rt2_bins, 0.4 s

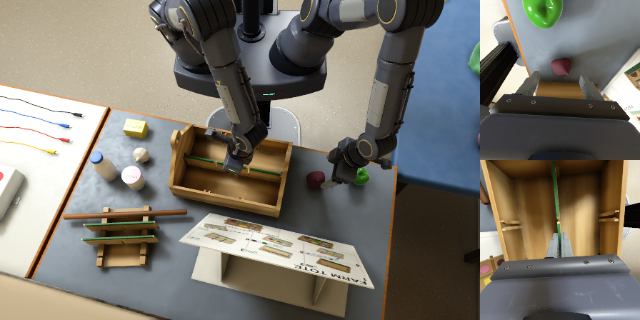R 385 -57 862, -6 -31 -95, -98 18 0, 4. L 405 235 884, -8 -33 -94, 97 -23 -1, 81. Base. Camera 860 35 1892, -43 -5 -90, -5 100 -3

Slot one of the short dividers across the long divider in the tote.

0 128 128 130 128 128 128 199 128 128 128 128 128 128 67 128 128 128
